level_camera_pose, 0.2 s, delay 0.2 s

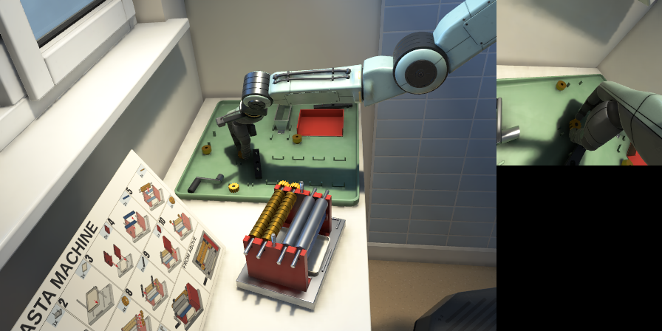R -92 689 1020, 0 100 0, -37 0 93, 8, tips 20 36 148, 21 74 150, 8 52 82, -13 48 73. Base. Camera 720, -7 59 81, 99 11 0
R477672505500600500463500593008t500500500i500500500m500500500r500500500 B500500500

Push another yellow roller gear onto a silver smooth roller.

R477665505500600500463500593000t502517495i502484495m500501495r500502495
